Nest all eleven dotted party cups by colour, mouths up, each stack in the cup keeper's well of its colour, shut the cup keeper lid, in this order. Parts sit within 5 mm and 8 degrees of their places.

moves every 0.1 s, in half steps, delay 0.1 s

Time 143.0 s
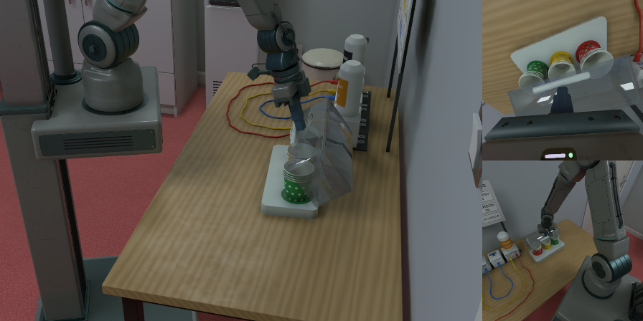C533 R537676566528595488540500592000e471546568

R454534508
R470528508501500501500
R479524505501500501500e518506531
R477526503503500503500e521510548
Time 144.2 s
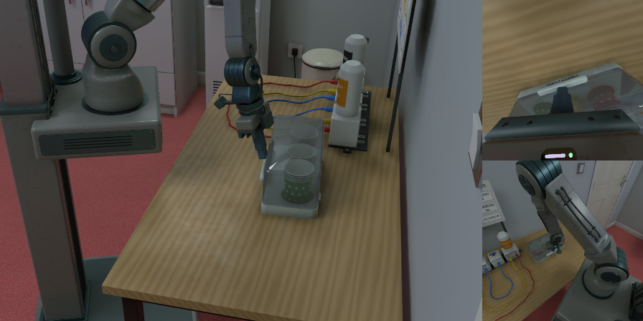C533 R517700569524596490540500592000e489562607

R496510499
hold
hold
R487472502500500500517e474470492
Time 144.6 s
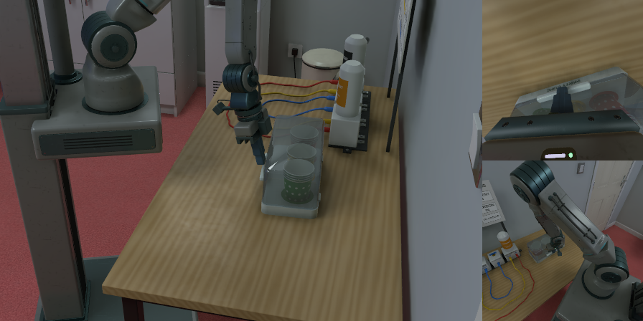C533 R516703569524596490540500592000e491566610

R476440505500500500540e441432475
R472412504501500501540e408402443
R475408503500500503540e390396409
R483432500500500503535e410424409
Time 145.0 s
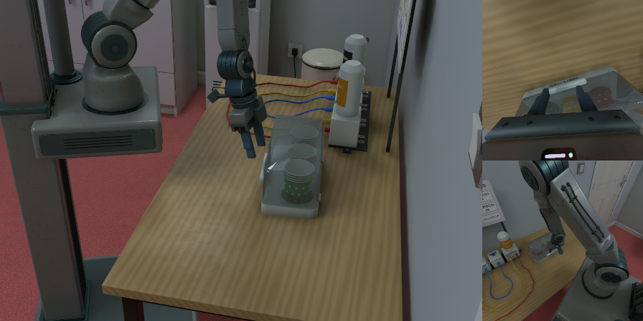C533 R511689570524597490540500592069e474548599

R493460499500500500500e445460431
R501480499e466478437
R501482499499500499500e469484429
R500478497e464484424
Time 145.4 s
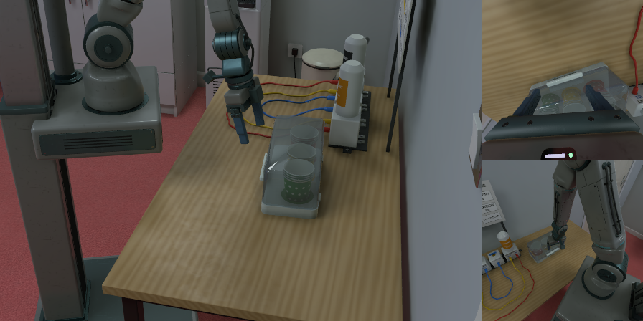C533 R510681570524597490540500592090e466542588

R497476497
R499476499
R499480501
R497480500500500500500
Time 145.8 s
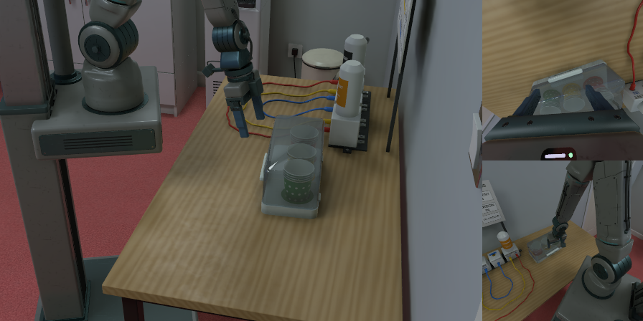C533 R510677570524597490540500591090e459539575

R497478500
R497466500499500499500e460486504
R496454499e448482508
R497464500e459488505
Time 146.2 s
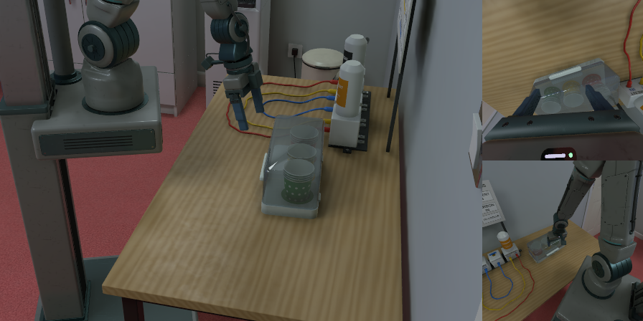C533 R509671570524597490540500591090e452537574

hold
hold
hold
R499498501
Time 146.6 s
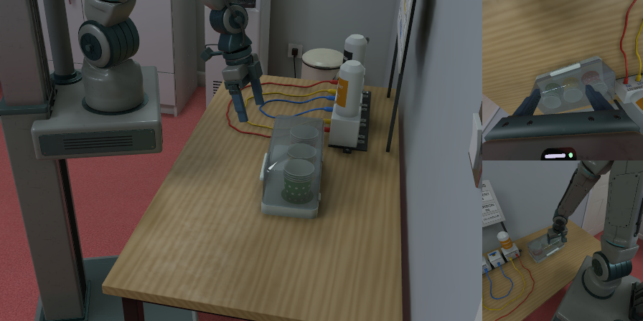C533 R509667570524596490540500592090e447535574

hold
hold
hold
hold
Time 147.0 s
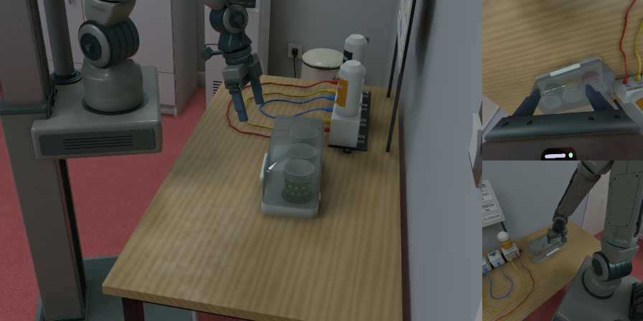C533 R509666570524596490540500592090e446535574

hold
hold
hold
hold
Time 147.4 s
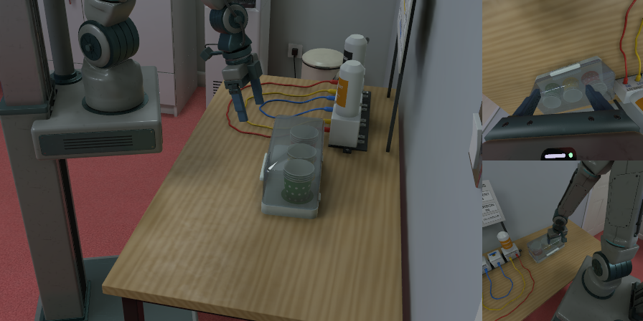C533 R509666570524596490540500592090e447535574

hold
hold
hold
hold
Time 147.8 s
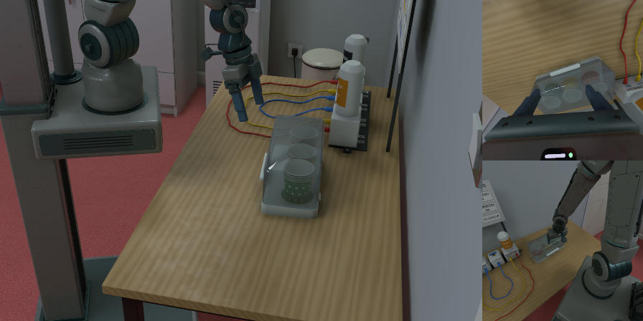C533 R509666570524596490540500592090e447535574

done
